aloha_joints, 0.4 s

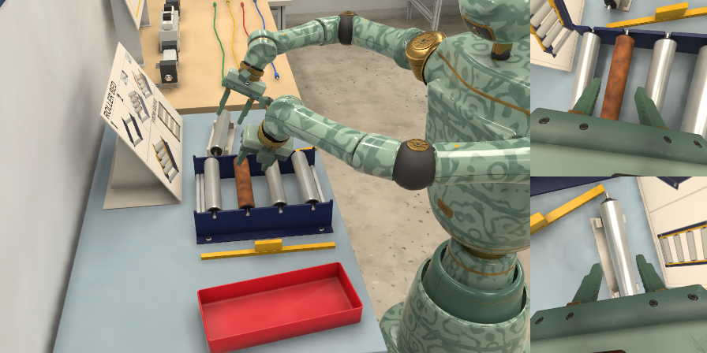R joints 71 81 -59 98 -120 74 -73, 546 -482 90, 50 6 -86, 82 -36 45, 53. L joints 101 -10 -89 54 -106 68 -65, 581 -194 119, 20 -51 -84, -91 23 -35, 53. Torso joints 266. Camera 936 873 879, -28 -77 -58, -94 35 -2
[1.763, -0.174, -1.545, 0.946, -1.854, 1.195, -1.127, 0.48, 1.242, 1.416, -1.034, 1.718, -2.089, 1.283, -1.276, 0.48, 0.266]

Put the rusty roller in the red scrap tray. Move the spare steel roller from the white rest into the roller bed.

[1.683, -0.242, -1.567, 0.786, -1.849, 1.137, -1.221, 0.48, 1.186, 1.334, -1.055, 1.591, -2.084, 1.183, -1.298, 0.48, 0.266]
